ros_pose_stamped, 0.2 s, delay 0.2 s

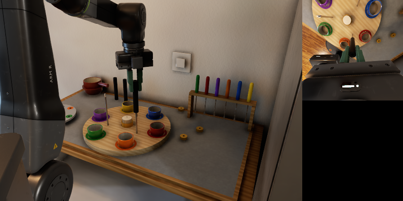R 396 -267 215, 0 0 -100, 8 -100 0, 17. Base. Camera -337 -146 511, 88 -21 -42, -23 -97 -1
pose: {position: {x: 0.3958, y: -0.2668, z: 0.2151}, orientation: {x: 0.999, y: 0.038, z: -0.001, w: 0.000}}
gripper: {position: 0.0171}
base: {forward: 0.0000, left: 0.0000, turn_left: 0.000}

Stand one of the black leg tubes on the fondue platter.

pose: {position: {x: 0.3959, y: -0.2667, z: 0.1435}, orientation: {x: 0.999, y: 0.038, z: -0.002, w: 0.000}}
gripper: {position: 0.0092}
base: {forward: 0.0001, left: 0.0001, turn_left: 0.000}
